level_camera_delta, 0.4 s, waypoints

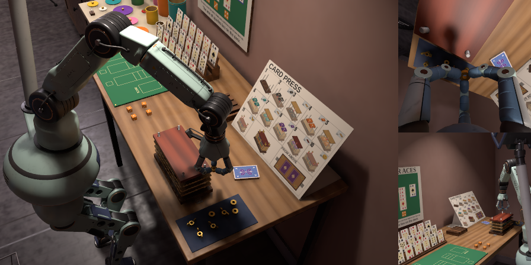R 45 941 776, 1 100 0, 89 -1 45, 15, tips 0 -16 132, 14 8 132, -13 7 133. Base. Camera 1079, 0 71 71, 100 0 0

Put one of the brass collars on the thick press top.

R471478527501500501485t500502499i496498498m504498497
